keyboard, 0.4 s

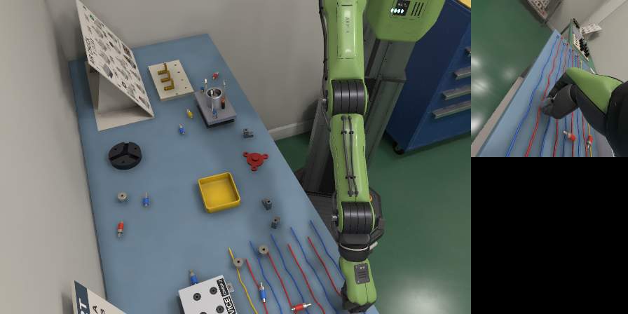R 267 898 334, -17 98 -5, 27 0 -96, 4, tips 15 33 124, 16 61 125, 6 44 66, -10 41 58. Base. Camera 927, 0 76 66, 100 -1 0

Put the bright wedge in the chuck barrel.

> a49 r21 w24 i2 e9 l2 x4 middle 0 1 -2 ring 0 1 -1
